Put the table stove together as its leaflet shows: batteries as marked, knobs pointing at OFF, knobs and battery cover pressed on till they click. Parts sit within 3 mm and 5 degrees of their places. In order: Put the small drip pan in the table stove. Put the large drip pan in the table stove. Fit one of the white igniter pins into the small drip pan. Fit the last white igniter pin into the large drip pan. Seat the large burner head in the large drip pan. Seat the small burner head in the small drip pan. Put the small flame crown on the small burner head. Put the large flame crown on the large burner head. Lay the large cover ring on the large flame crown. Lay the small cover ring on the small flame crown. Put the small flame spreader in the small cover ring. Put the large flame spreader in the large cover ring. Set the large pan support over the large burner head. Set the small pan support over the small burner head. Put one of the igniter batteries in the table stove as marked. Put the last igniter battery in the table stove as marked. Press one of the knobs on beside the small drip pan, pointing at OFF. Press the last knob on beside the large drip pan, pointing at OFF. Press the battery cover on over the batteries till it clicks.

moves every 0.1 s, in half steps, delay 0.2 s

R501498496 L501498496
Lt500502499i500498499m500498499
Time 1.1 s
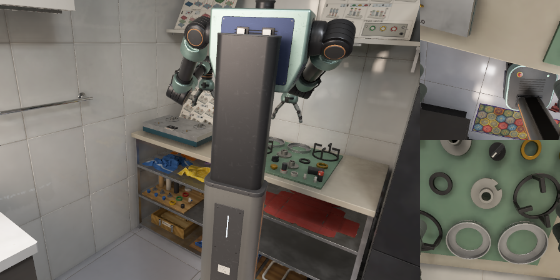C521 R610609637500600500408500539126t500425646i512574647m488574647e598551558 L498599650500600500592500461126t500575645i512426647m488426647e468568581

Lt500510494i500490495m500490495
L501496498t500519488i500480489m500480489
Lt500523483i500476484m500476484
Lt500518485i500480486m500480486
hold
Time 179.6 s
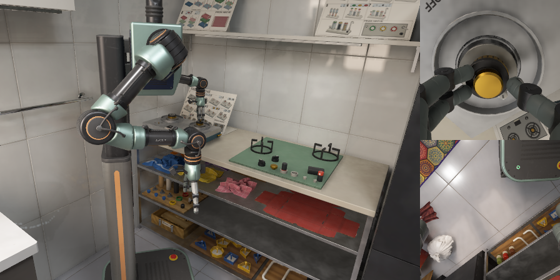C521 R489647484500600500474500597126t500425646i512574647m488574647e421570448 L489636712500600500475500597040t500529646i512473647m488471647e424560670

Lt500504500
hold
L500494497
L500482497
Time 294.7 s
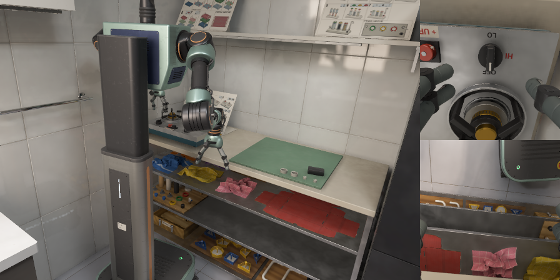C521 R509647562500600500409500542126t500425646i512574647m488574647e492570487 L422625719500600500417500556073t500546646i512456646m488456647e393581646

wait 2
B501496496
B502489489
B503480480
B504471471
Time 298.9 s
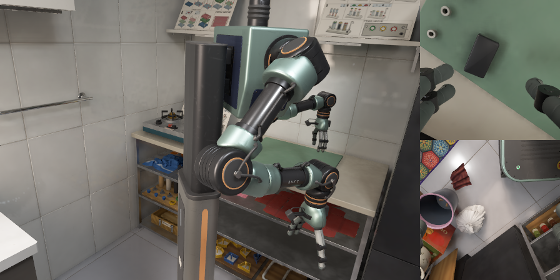C521 R578647424500600500473500596126t500425646i512574647m488574647e509570388 L640631591500600500499500600073t500546646i512456646m488456647e566582566

L506558489501528498500
L504552488500526500500
L504544491500524500500
L503534492501518498500
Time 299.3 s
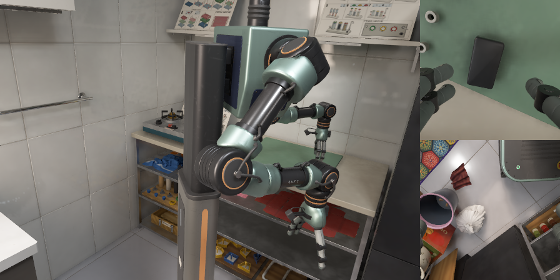C521 R578647424500600500473500596126t500425646i512574647m488574647e509570388 L642643589500600500518500598073t500546646i512456646m488456647e567582563

L502522497501512498500
L500510497
L498502499498502499500
hold
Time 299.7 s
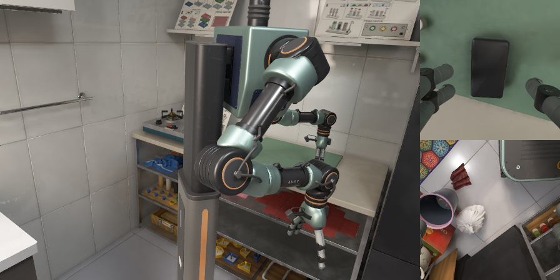C521 R578647424500600500473500596126t500425646i512574647m488574647e509570388 L643651587500600500532500595073t500546646i512456646m488456647e568581562

hold
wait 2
L499498502
hold
L499496502
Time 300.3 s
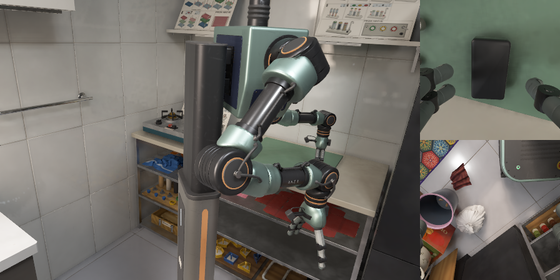C521 R577647424500600500473500596126t500425646i512574647m488574647e509570388 L643652587500600500532500595073t500546646i512456646m488456647e568581562

hold
hold
hold
L497522498502502501500t500492500i500509500m500508500
L495544496t500488500i500512500m500512500
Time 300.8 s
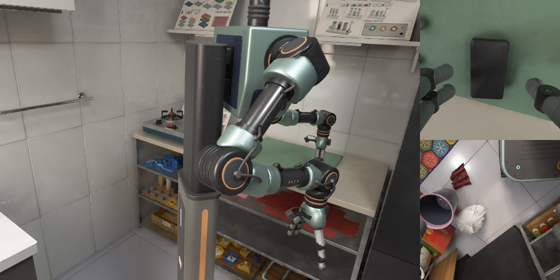C521 R577647424500600500473500596126t500425646i512574647m488574647e509570388 L643651588500600500532500595073t500546646i512456646m488456647e568581562

L494544495t500488500i500512500m500512500
L496526499t500488500i500512500m500512500
L498510499t500488500i500512500m500512500
Lt500498500i500501500m500501500
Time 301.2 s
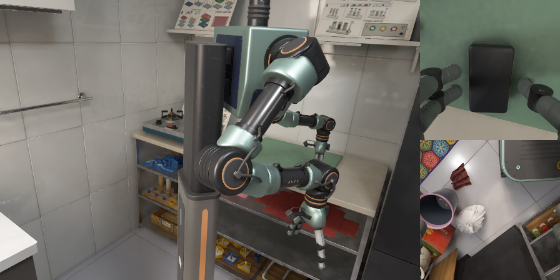C521 R578647424500600500473500596126t500425646i512574647m488574647e509570388 L642658587499600500533500594053t500536646i512465647m488465647e570580562

Lt500493498i500505499m500506498
L497500500t500483494i500512496m500513496
Lt500474490i500520494m500520494
hold
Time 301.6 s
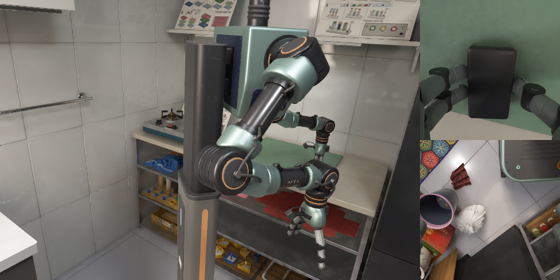C521 R577647424500600500473500596126t500425646i512574647m488574647e509570388 L642660587500600500533500594042t500530646i512471647m488471647e570580562

Lt500475491i500520494m500521494
hold
hold
L497484500501498498500
L494468501501492498500
